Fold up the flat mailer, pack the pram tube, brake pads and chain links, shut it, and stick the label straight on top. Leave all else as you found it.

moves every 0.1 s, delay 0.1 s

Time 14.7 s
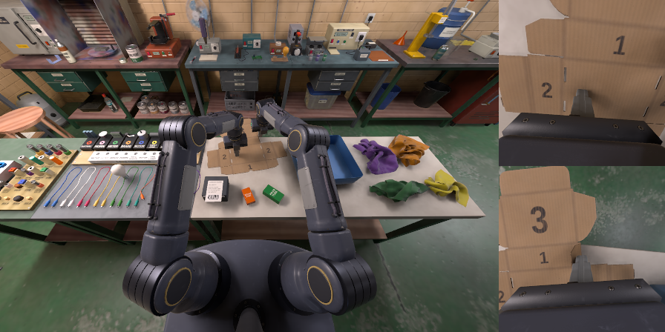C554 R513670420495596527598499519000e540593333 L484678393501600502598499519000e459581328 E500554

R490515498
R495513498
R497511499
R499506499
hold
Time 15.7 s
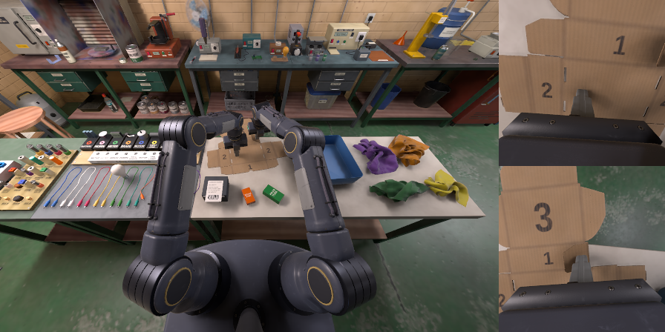C554 R516670420495596526598500519000e541592333 L484678393501600502598499519000e459580328 E500554

R541493481494500499500
R539502463491500498500e531473490
R537507448488500497500
R533509441488500498500
R530509439488500498500
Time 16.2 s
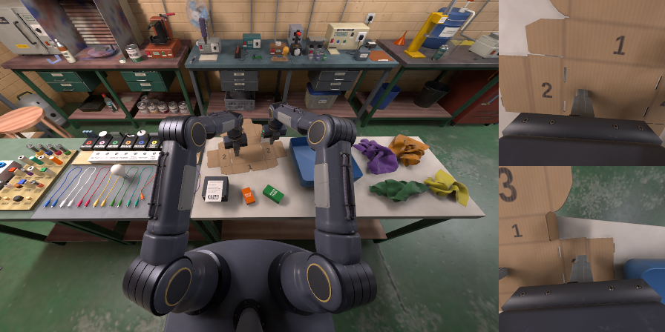C554 R533671401498599512598500519000e556578327 L484678393501600502598499519000e459580328 E500554

R526509445490501498500
R517510459492500498500
R510512471495500499500
R504512486
R501510494
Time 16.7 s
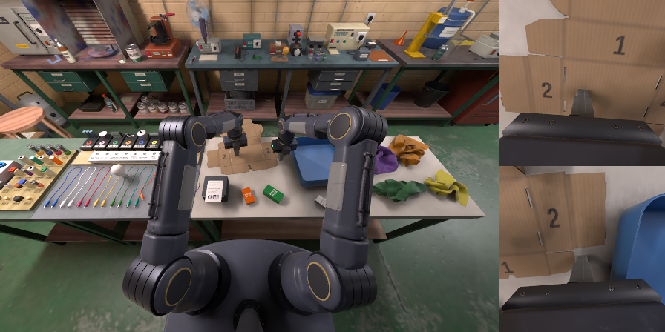C554 R541677382500600501598500519000e561571322 L484678393501600502598499519000e458581329 E500554

R497506499
R494503499
R492501499
R492500498
R494497499
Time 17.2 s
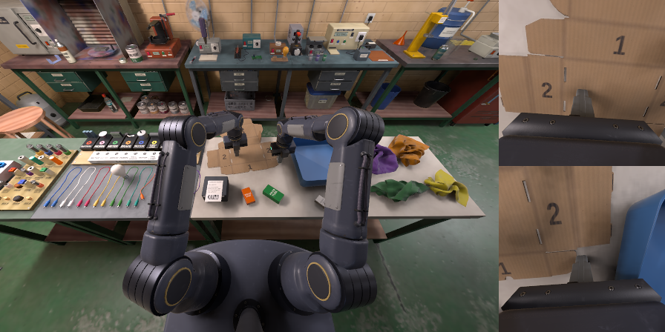C554 R539679382501600501598499518000e560572323 L484678393500600502598499519000e458581328 E500554

R494494498
R492487498
R489481498
R484478497
R481479496499500501500
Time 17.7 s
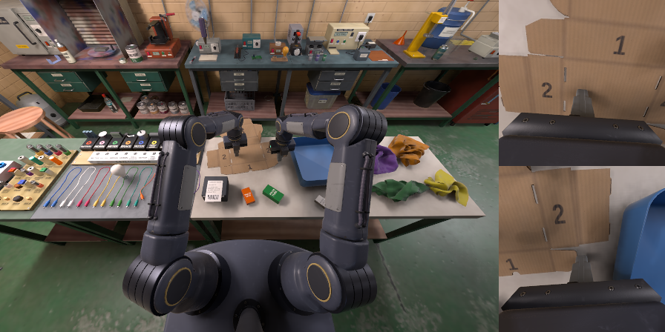C554 R537672381502600501598498518000e559568321 L483678393500600502598499519000e458580329 E500554

R479485496
R480493496
R479501496
R479506496
R480506496
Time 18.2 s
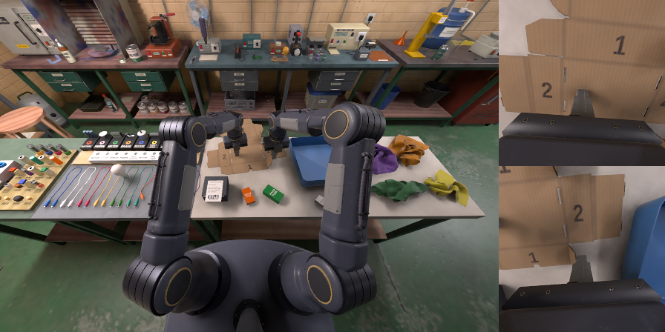C554 R529668380501600500598499518000e555567320 L484678393501600502598499519000e459581329 E500554

R479506496
R479508496
R480511496
R484514497
R489515498
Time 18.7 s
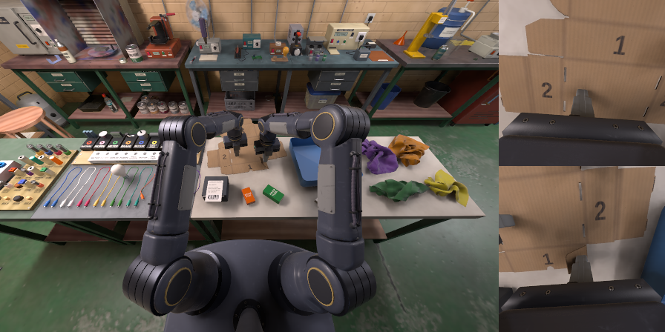C554 R519673378501600500598499518000e549569322 L484678393501600502598499519000e459581329 E500554

R494514499
R498511499
hold
R500503499
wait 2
R505492500
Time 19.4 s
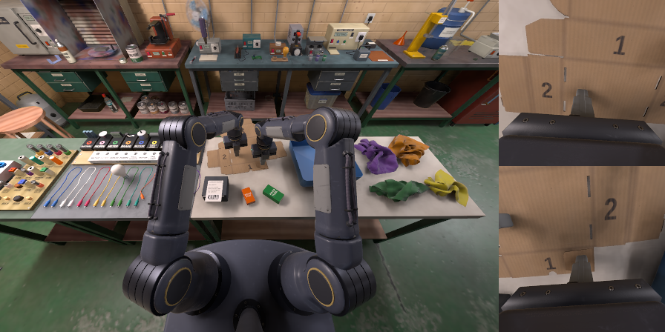C554 R517677378500600500598500518000e547571323 L484678393501600502598499519000e459581329 E500554

R511482502
R523478507501500499500
R532483513502500497500
R540491526504500494500
R541499540505500492500
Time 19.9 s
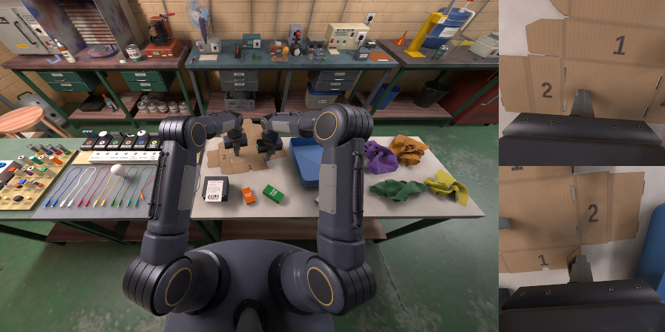C554 R527670381503600502598497518000e553568321 L484678393501600502598499519000e459581329 E500554

R540504550506501490500
R539506553507501490500
R536505552507501490500
R532506547506500491500
R521509537505500493500
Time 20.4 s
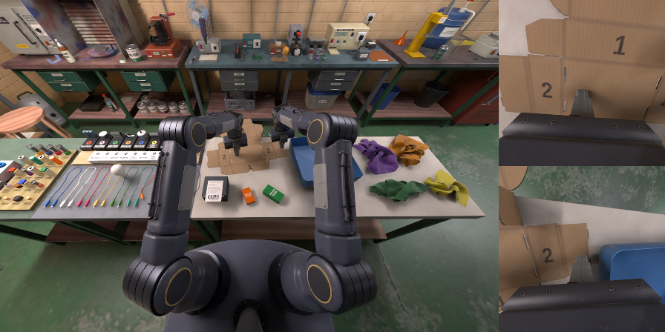C554 R549672409521597513596477516000e551584331 L484678392501600502598499519000e459580328 E500554

R511513524
R502512513
R499509504
R496506500
R494503499
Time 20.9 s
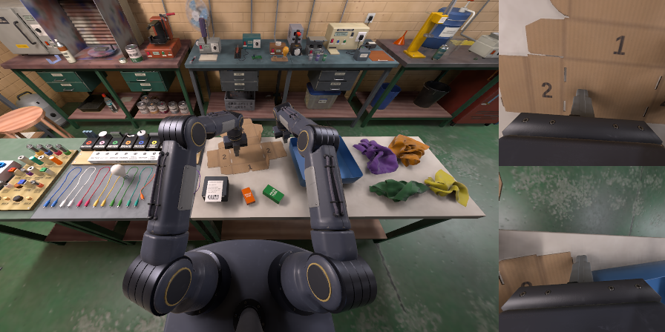C554 R551677415523596515595474515000e549594334 L484678392501600502598499519000e459580328 E500554

R492501498
R492500498
R494497498
R494494498500500500500
R493486498
